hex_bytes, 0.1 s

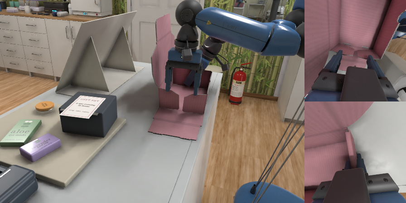R 158 360 926, -42 90 12, 28 0 96, 13. L 101 297 702, -1 100 0, 96 1 -27, 78. Base. Camera 381, 1 44 90, 100 -3 0

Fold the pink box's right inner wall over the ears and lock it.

800800800800800800E3D7FC7FD80B809808803424800800800
